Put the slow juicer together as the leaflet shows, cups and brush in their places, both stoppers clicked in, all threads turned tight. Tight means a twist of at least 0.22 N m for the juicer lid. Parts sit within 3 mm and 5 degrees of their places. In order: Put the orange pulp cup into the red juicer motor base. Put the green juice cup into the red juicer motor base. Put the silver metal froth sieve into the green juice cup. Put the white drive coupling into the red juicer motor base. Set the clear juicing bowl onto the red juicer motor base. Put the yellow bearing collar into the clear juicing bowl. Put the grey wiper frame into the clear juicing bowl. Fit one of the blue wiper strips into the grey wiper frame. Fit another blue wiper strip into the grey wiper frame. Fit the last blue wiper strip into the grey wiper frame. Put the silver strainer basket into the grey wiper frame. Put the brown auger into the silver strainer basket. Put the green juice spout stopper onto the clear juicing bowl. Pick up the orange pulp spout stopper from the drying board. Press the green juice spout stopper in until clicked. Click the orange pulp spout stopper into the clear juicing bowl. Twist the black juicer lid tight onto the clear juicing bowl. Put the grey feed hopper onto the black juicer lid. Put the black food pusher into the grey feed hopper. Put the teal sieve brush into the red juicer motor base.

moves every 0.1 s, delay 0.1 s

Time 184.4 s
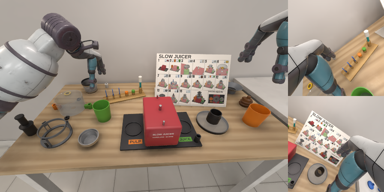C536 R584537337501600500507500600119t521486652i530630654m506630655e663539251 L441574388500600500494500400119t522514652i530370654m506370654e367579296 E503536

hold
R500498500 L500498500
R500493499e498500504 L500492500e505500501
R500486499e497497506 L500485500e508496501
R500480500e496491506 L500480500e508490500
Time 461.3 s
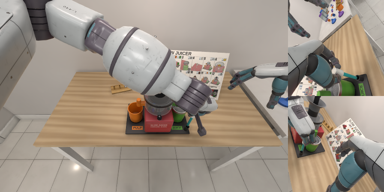C548 R608594336500600499436500577119t522486652i534629653m509630654e672542216 L556619332493595529406503466011t521457653i534424655m508428654e435518334 E500548

L500511500
L500512500
L500512500e501508502
L500512500e501508502
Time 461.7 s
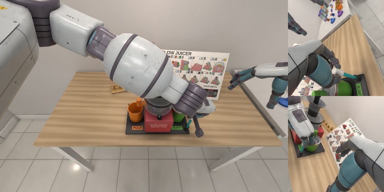C548 R608594336500600499436500577119t522486652i534629653m509630654e672542216 L557624331493596528406503466011t521457653i534424655m508428654e435522335 E500548

L500512500e503509501
L500511500e501509501
L500511500e502509501
L500508500
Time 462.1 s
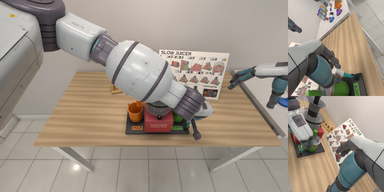C548 R608594336500600499436500577119t522486652i534629653m509630654e672542216 L556629331493596528406503466011t521457653i534424655m508428654e435526335 E500548

Lt503486496i498512495
hold
hold
hold
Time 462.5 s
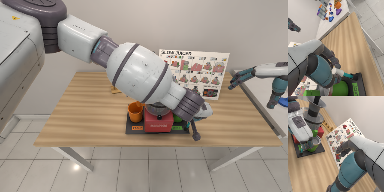C548 R608594336500600499436500577119t522486652i534629653m509630654e672542216 L557630332493596528406503466011t521457653i534424654m508428654e436527336 E500548

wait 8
Lt503488497i498510497m500504499
L500500500t501495499i499504499m500502500
Lt500501500i500499500m500499500
L500499500
Li500499500
L500497500t500500499m500499500
L500490500t500502500i500498500m500497500
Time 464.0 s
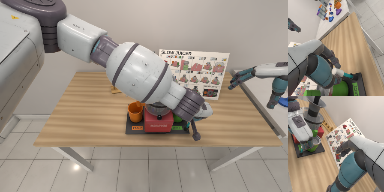C548 R608594336500600499436500577119t522486652i534629653m509630654e672542216 L556630331493596528406503466015t520460653i534422655m508427654e436527336 E500548

L500481500t500507500i500494500m500491500
L500470500t501509500i500491500m500489500e496474496
L499461500t501507500i500494500m501492500e496463493
L493453500499499500500i500498500e487458490
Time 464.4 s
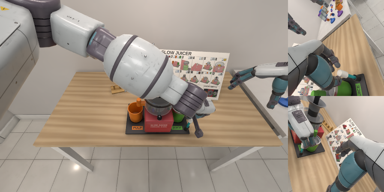C548 R608594336500600499436500577119t522486652i534629653m509630654e672542215 L557622331494596528406504466028t521465653i534416655m508419654e434521334 E500548

Re500501501 L485450501499498499500i500502500e477460487
L473455502498497499500e465464484
L464457502498496499500e457468481
L460461502497496499500e452471478
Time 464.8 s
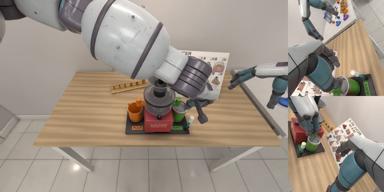C548 R608593336500600499436500577119t522486652i534629653m509630654e672542215 L550601332494596527407505463033t521469653i534415655m509415654e425504329 E500548

L459461502497495498500e452472474
L459463502497495499500e451475472
L458464502497495499500e451478469
L453472502497495499500e449486467
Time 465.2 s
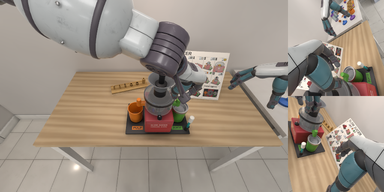C548 R608594336500600499436500577119t522486652i534629653m509630654e672542215 L533585332495597523410506457033t521469653i534416655m509415654e404493318 E500548

L448482503496494499500e446495466
L445494503496493498500e445505466
L444502504496493498500
L444508504496494499500
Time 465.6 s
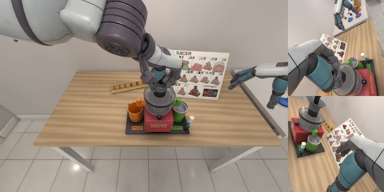C548 R608594336500600500436500577119t522486652i534629653m509630654e672542215 L512576333497598519414507450033t521469653i534416655m509415654e381490304 E500548

L445511503496494499500e451520463
L445513502496493499500e456520461
L446512502497493499500e457523459
L446512503497494500500e459527458
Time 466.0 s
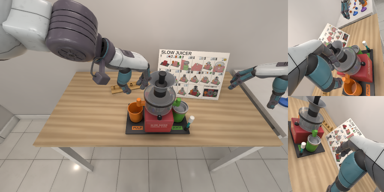C548 R608594336500600499436500577119t522486652i534629653m509630654e672542215 L488581334498599513419506441033t521469653i534416655m509415654e359500288 E500548

L446513503496494500500e459538457
L445513502496493499500
L445512503496493499500
L446512503496494500500
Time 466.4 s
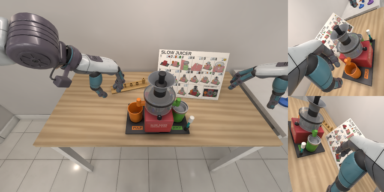C548 R608594336500600500436500577119t522486652i534629653m509630654e672542215 L464586334499600508425505434033t521469653i534416655m509415654e341515268 E500548

L447512502496494500500
L447512502497494500500e483524455
L449512502497494500500
L460509502497495500500
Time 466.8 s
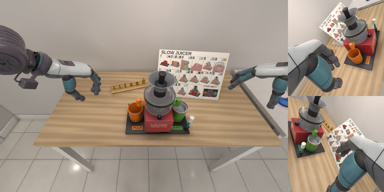C548 R608594336500600499436500577119t522486652i534629653m509630654e672542215 L441591335500600503432502427033t521469653i534416655m509415654e331528248 E500548

L472507502498497500500
L486503502499498501500
hold
hold
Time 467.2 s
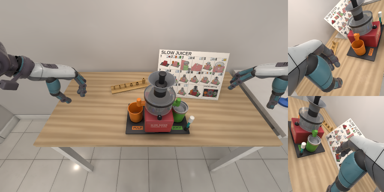C548 R608594336500600499436500577119t522486652i534629653m509630654e672542216 L428595336501600500436500424033t521469653i534416655m509415654e329534238 E500548

L501500500500500500500
hold
hold
hold
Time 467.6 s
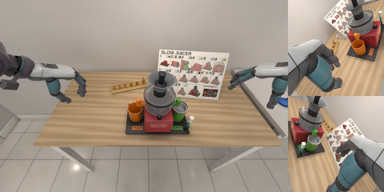C548 R608594336500600499436500577119t522486652i534629653m509630654e672542216 L428594336500600500436500423033t521469653i534416655m509415654e328534238 E500548

hold
hold
hold
hold
